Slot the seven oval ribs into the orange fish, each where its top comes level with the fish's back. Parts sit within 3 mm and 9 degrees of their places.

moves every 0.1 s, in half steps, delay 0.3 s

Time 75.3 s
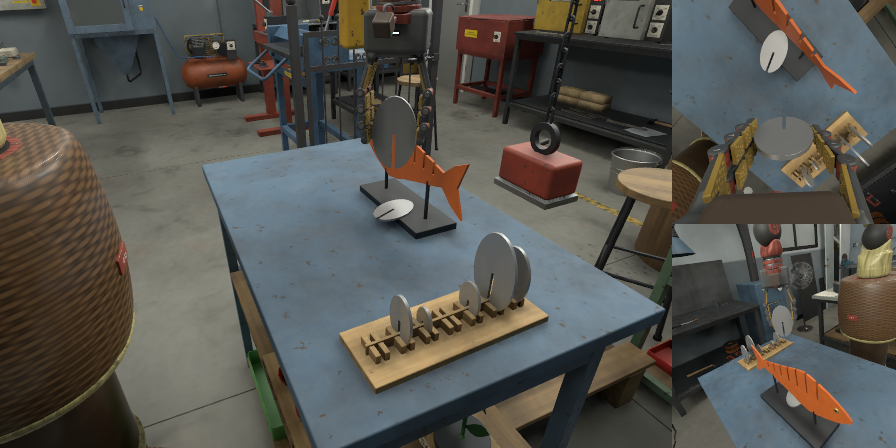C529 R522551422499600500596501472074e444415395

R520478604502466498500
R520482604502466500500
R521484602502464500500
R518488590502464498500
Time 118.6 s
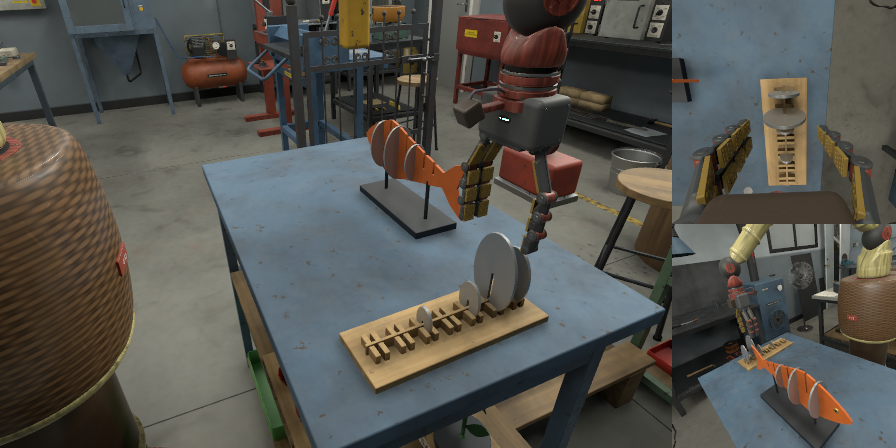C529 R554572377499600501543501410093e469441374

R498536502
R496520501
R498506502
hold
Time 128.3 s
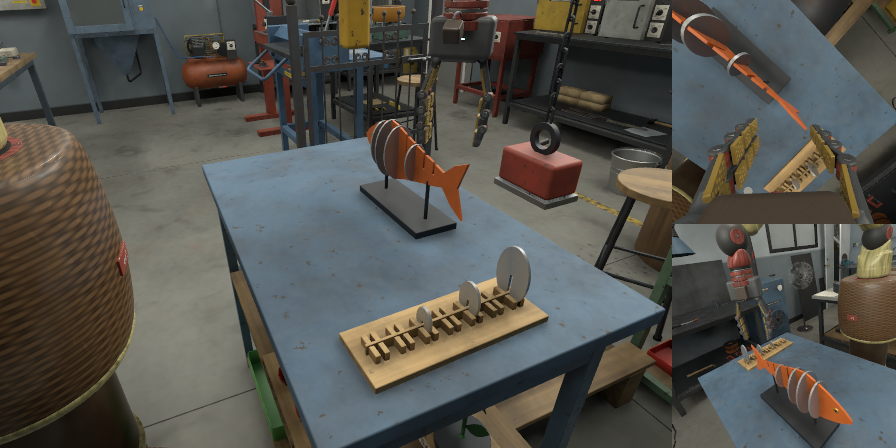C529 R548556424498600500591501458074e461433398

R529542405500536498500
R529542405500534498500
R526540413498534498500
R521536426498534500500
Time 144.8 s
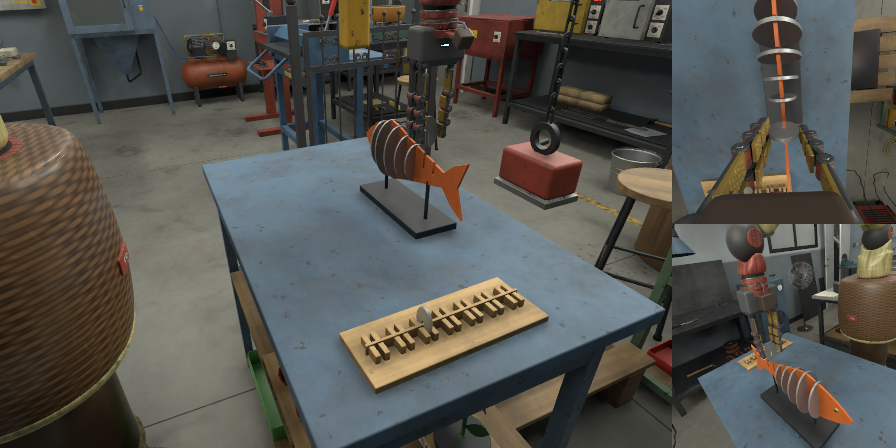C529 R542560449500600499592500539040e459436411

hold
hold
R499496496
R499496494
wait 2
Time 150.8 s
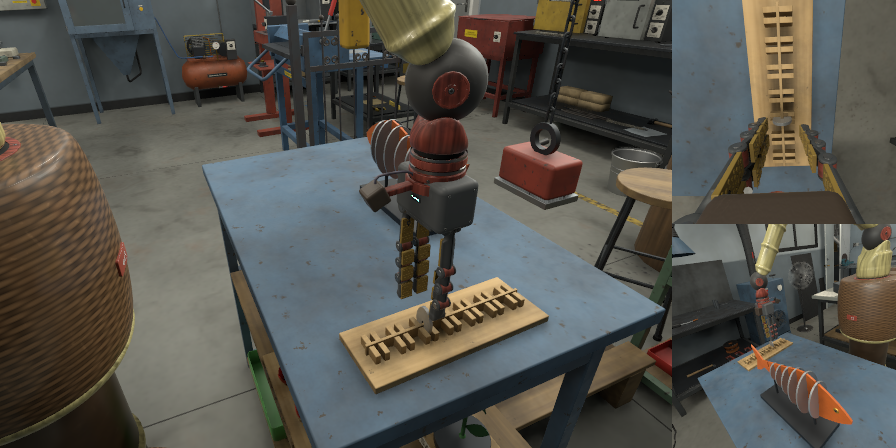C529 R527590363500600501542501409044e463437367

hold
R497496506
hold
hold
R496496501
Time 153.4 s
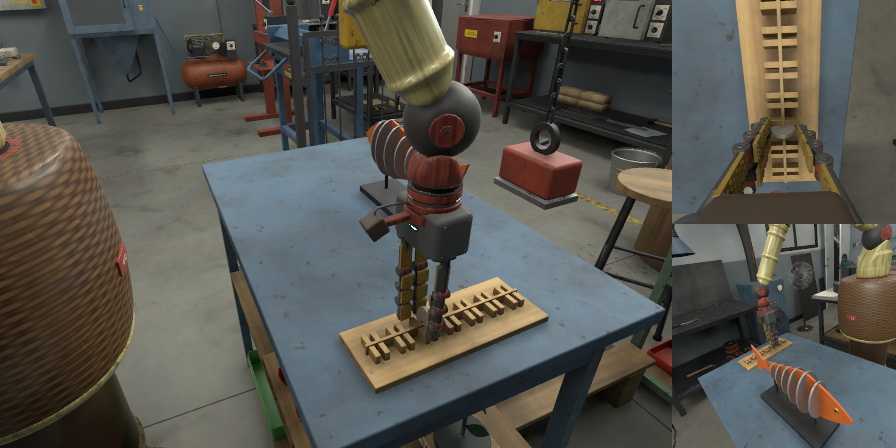C529 R527600364499600500542501409035e467444367

hold
hold
hold
R498486500
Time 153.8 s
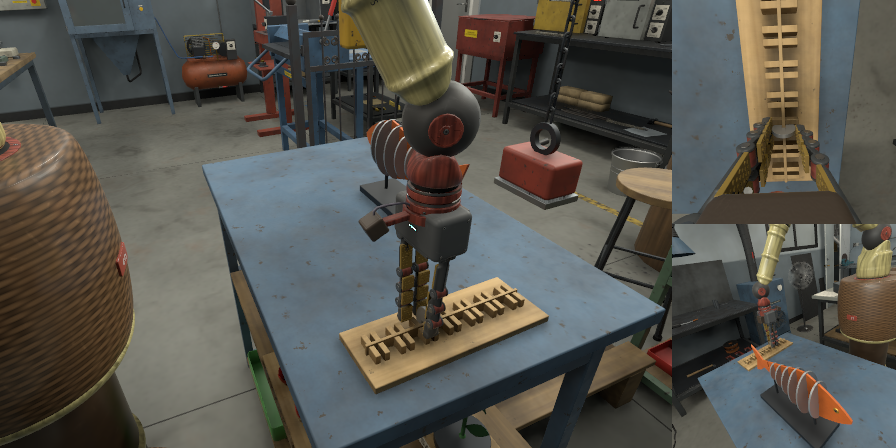C529 R527600364499600500542501409032e467444367

R498472502
R498452502
R498438502
R499430504
R500430512500498500500
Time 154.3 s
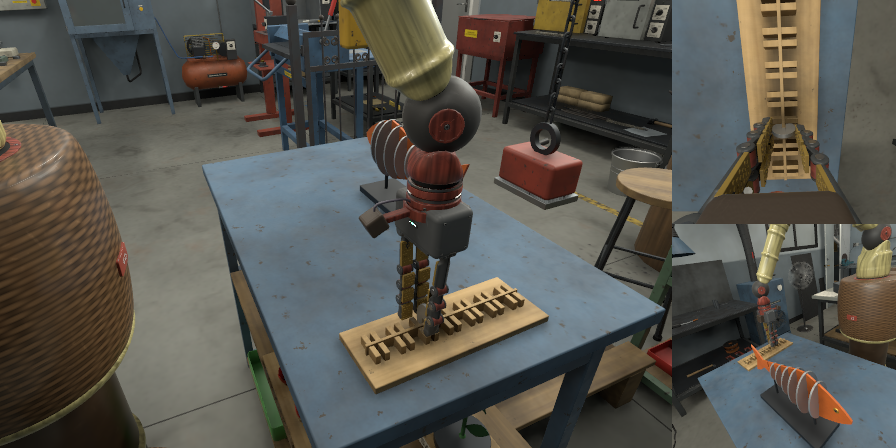C529 R527598364499600500542501409031e466442367

R506432527500484500500
R507438544500470502500
R511448558500464502500
R514454569500462500500
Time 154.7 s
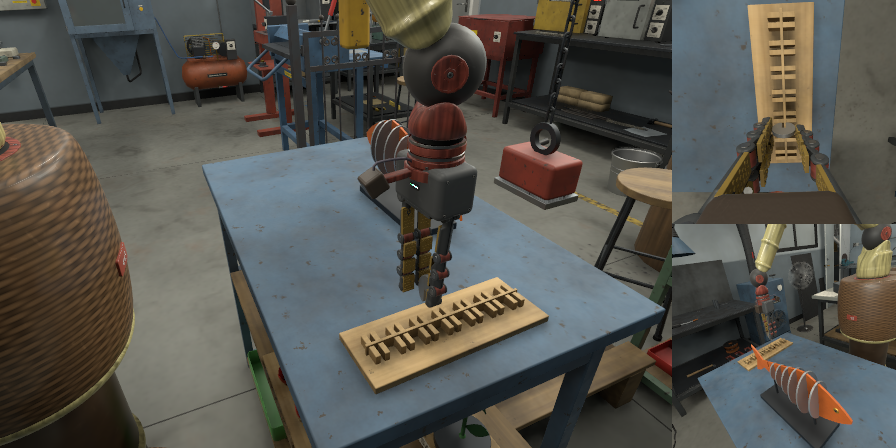C529 R527585365500600500543500410031e461433368

R515460573500462500500
R517464573500462500500
R515470575502462500500
R516472577502462500500
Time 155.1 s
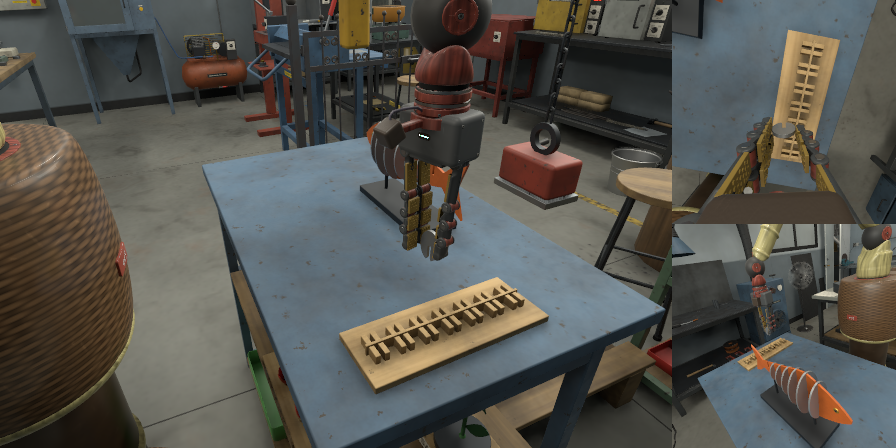C529 R529575374499600500561501420031e458427374

R516474577502462500500
R518476578500462498500
R516480577500464498500
R516482577500462500500
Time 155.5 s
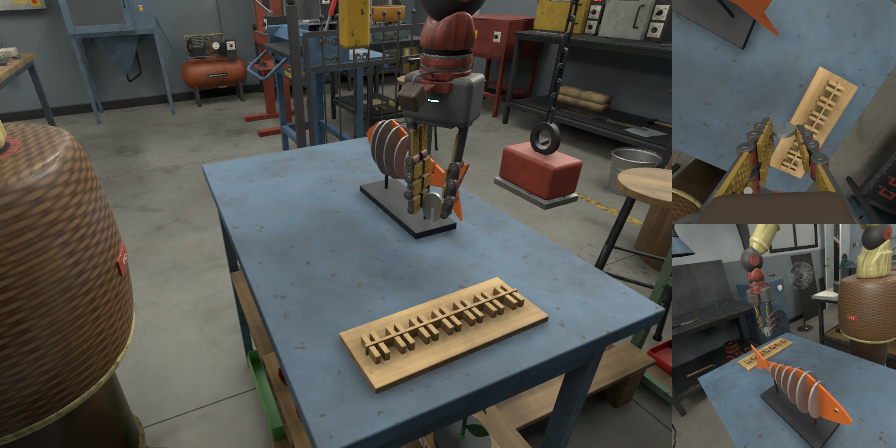C529 R533568392499600500582501443031e457426383

R516484577502462500500
R518484578502462500500
R516488577502462500500
R518490578500462498500
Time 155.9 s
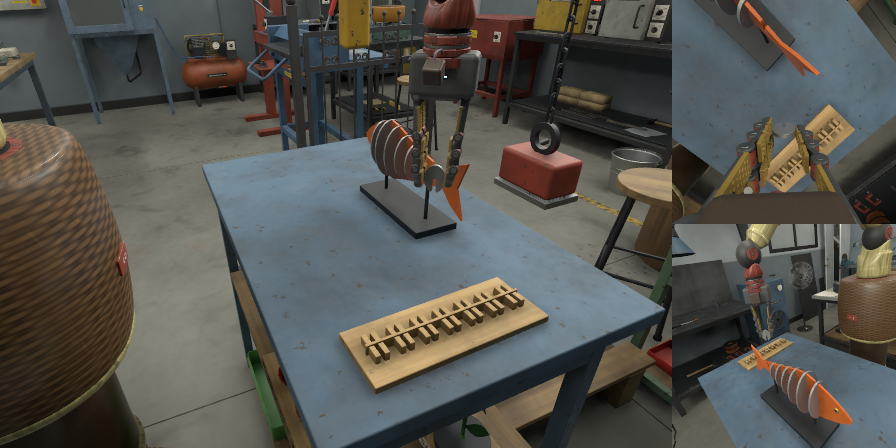C529 R537564409499600499595501468031e458428391

R515494575500464498500
R516496569502464498500
R513498557502462500500
R509500544502462500500
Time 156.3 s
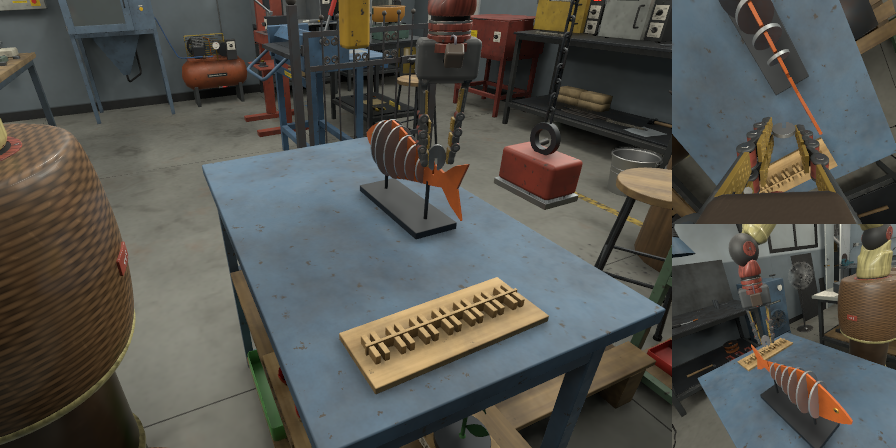C529 R542562426499600499600501496031e459432400

R506500529502462498500
R503498519500464498500
R501498508500478500500
hold
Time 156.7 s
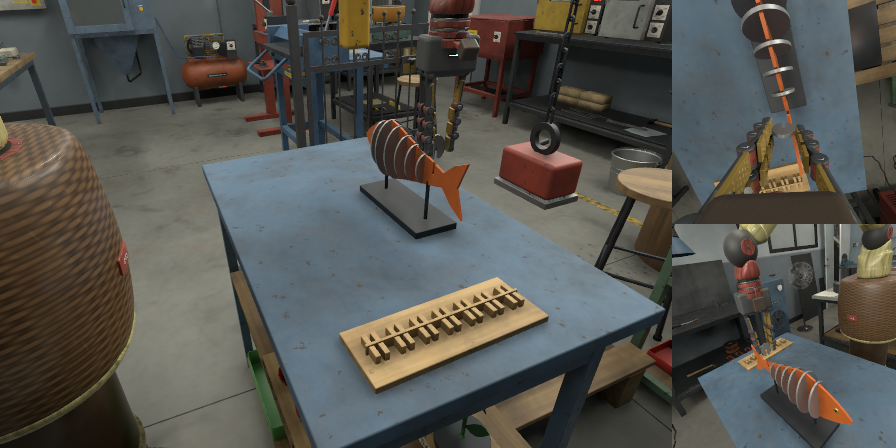C529 R545562439499600499597501524031e461437407

hold
hold
hold
hold
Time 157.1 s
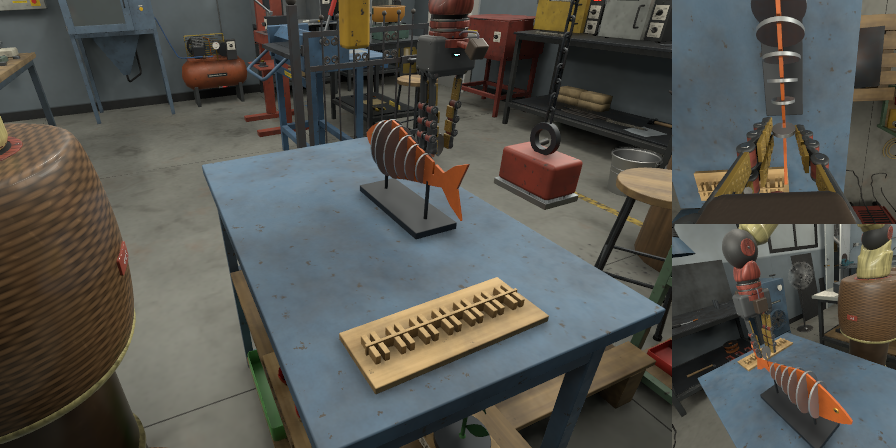C529 R546563442499600499592501540031e462438408

R499496496
R499496494
hold
hold
hold
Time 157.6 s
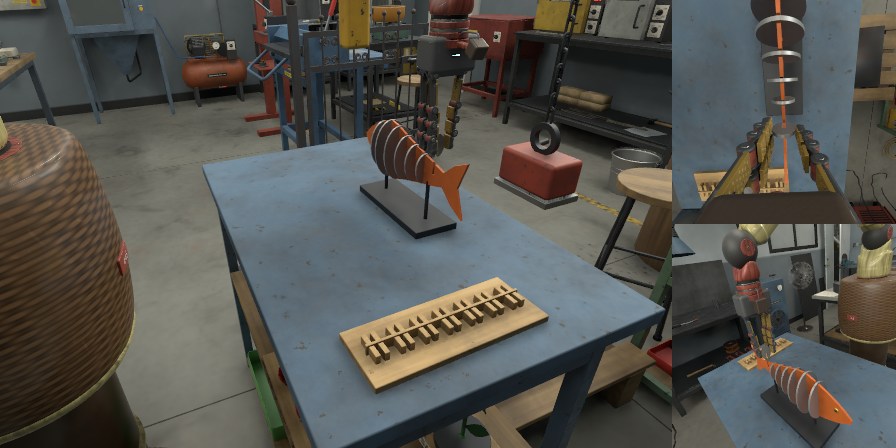C529 R546563442499600499592501539031e462438408

R496506497502496500500
R496516497502492500500
R498528498502494500500
R500532498
R498532498
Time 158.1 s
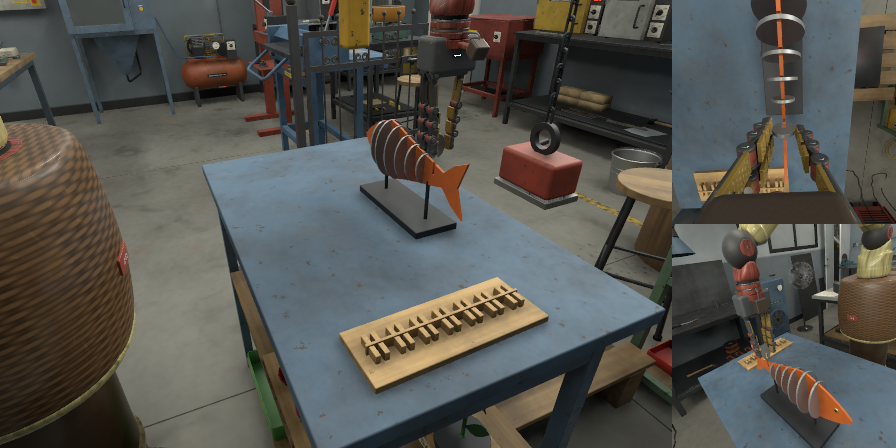C529 R546563441499600499592501540031e462439408

R496526497
R498522498
R498524498
R496524497
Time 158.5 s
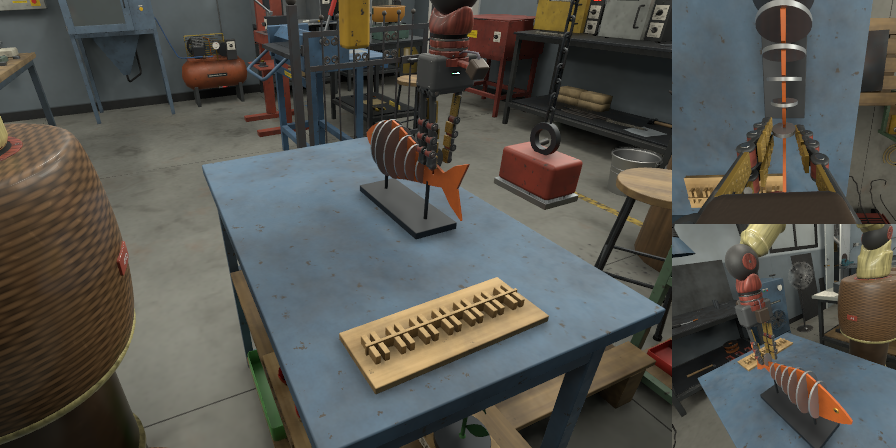C529 R546571441498600500590501543031e464443409

R496516497
R498506498
hold
hold
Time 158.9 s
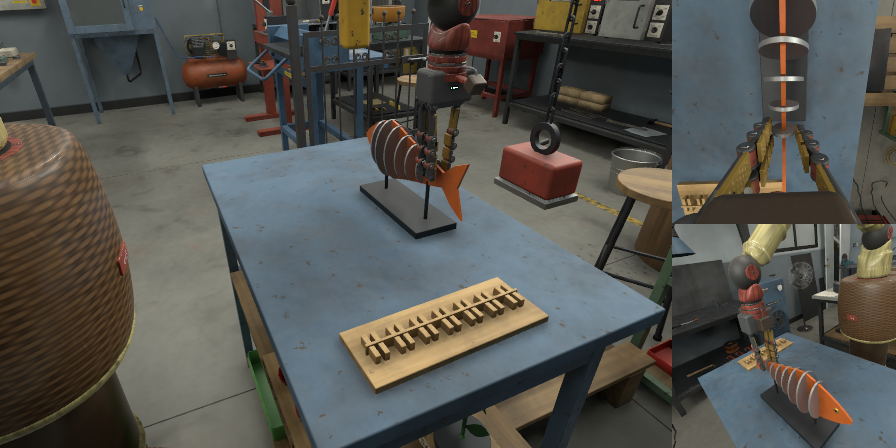C529 R546576441499600500590501543031e465446409

R496496497500500500510
hold
hold
hold
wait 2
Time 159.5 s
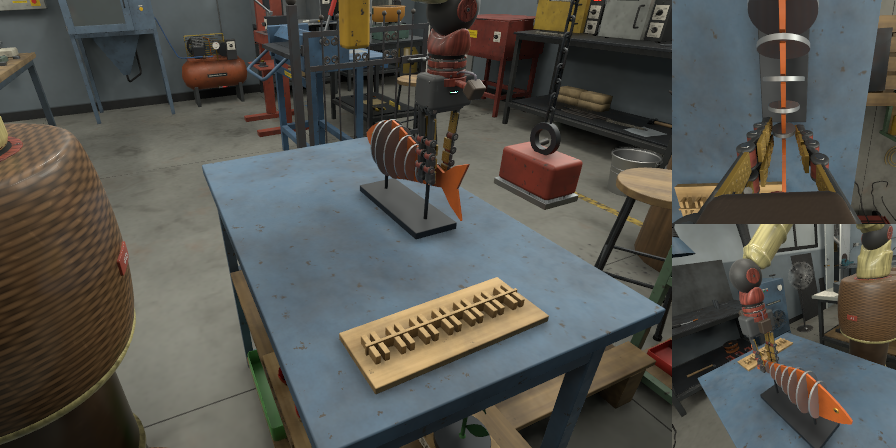C529 R546578441499600500590501543031e465447409

hold
hold
R501490496500500500539
R499474496
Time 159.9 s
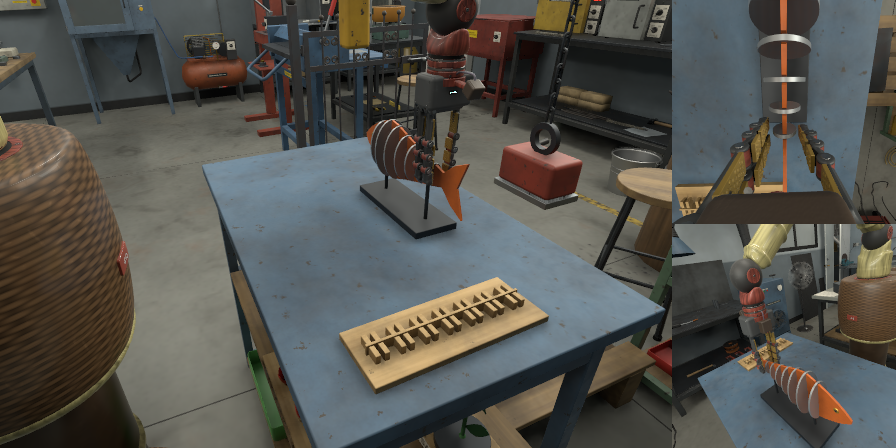C529 R545578442499600500590501543041e465447409

R498448498
R496422497
R496404497
R499396496
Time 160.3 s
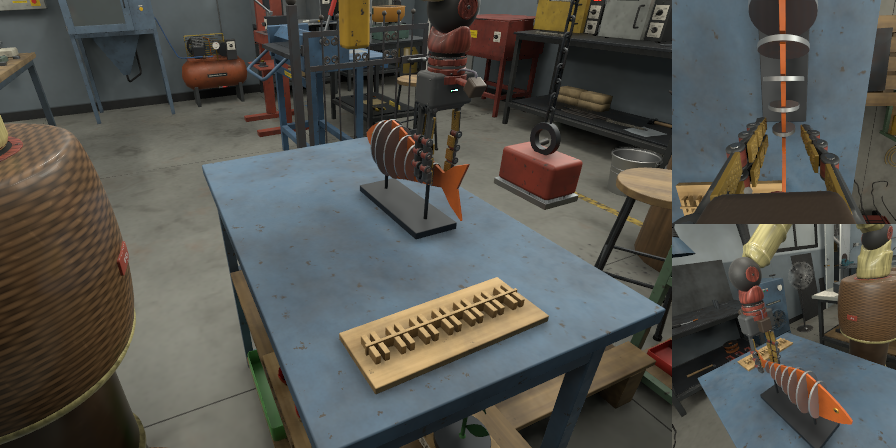C529 R546576441499600500590501543052e465446409

R499402496
R500416498
R498436498
R500454498
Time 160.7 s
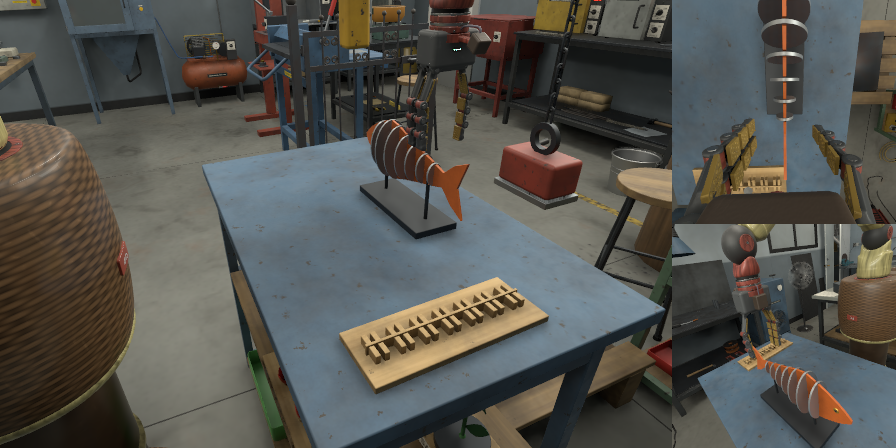C529 R545558441499600500590501543081e460435407

R498472498
hold
hold
hold
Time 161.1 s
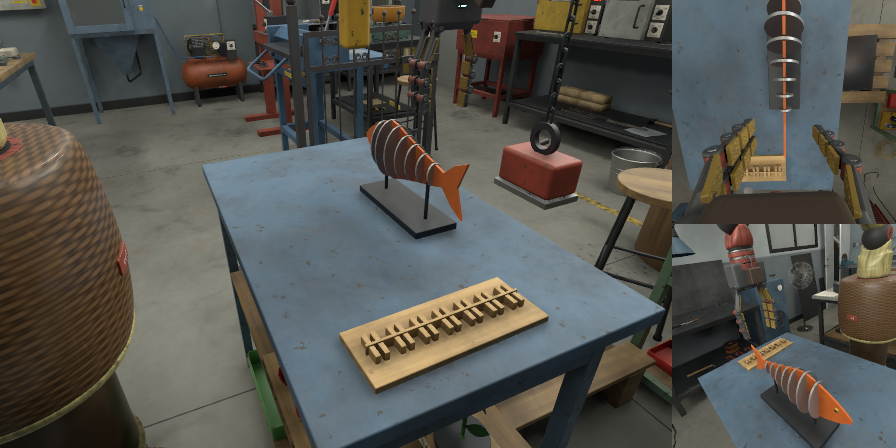C529 R546544441499600500590501543081e457429406

hold
hold
hold
hold
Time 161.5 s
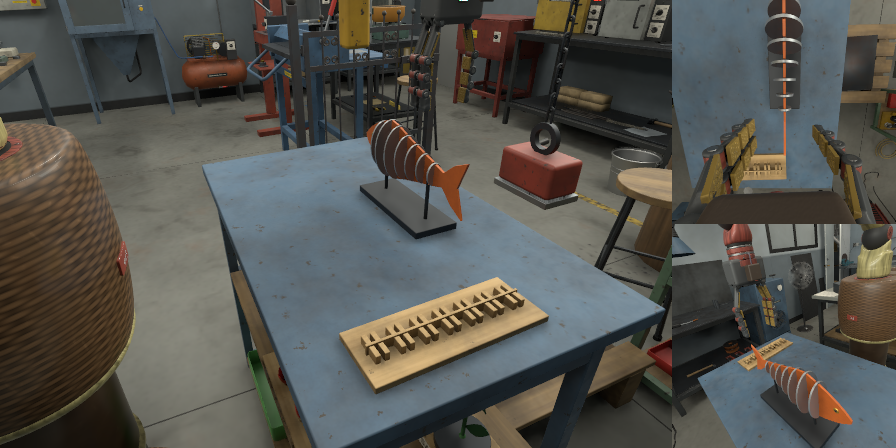C529 R546543441499600500590501543081e457429406

hold
hold
hold
hold
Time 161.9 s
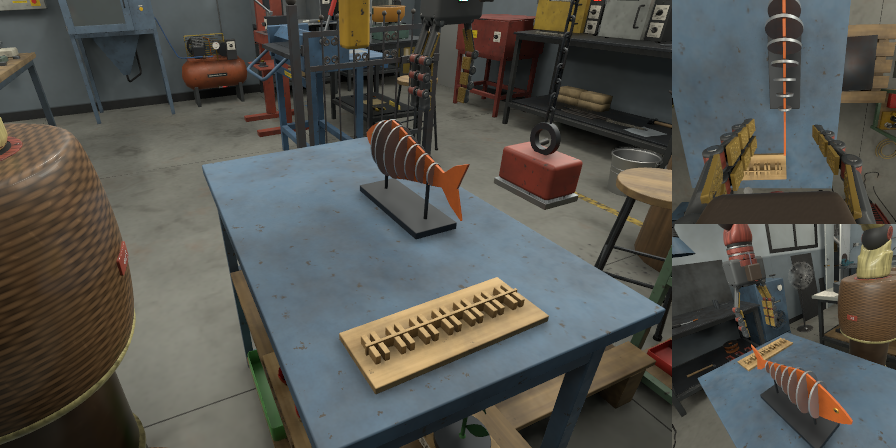C529 R546543441499600500590501543081e457429406

hold
hold
hold
hold
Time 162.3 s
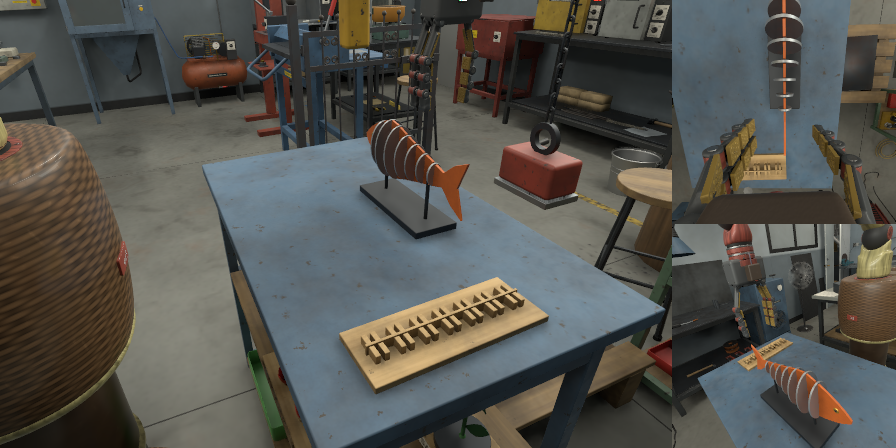C529 R546543441499600500590501543081e457429406

done
